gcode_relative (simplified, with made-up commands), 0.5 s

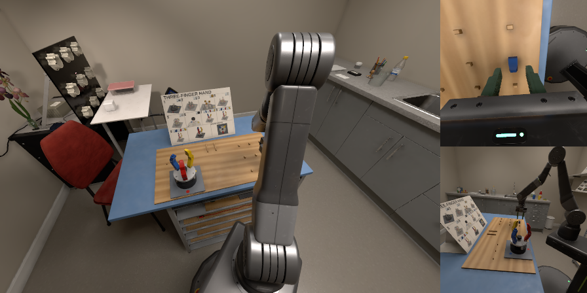R 483 129 70, 0 0 -100, -69 -73 0, 42. Base. Head 31 43. Camera -98 44 675, 62 38 -68, 52 -85 0

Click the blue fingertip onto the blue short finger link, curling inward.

G91 G1 X0.2 Y-0.2 Z-19.7 A0.0 B0.0 C-0.5 S42.4
